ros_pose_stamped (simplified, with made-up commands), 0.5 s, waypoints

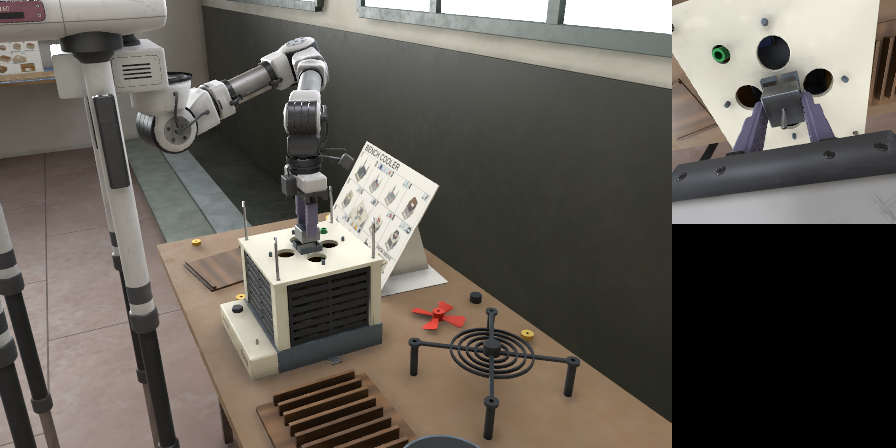R 449 -280 247, 0 0 -100, 0 -100 0, 39. Base. Camera 53 -1306 725, 38 84 -40, 91 -42 -2
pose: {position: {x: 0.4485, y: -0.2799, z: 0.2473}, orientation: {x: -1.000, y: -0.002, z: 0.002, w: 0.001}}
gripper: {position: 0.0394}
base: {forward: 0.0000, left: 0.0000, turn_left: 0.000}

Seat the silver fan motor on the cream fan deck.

pose: {position: {x: 0.4457, y: -0.2798, z: 0.2381}, orientation: {x: -0.998, y: 0.001, z: -0.040, w: 0.038}}
gripper: {position: 0.0280}
base: {forward: -0.0001, left: 0.0000, turn_left: 0.000}
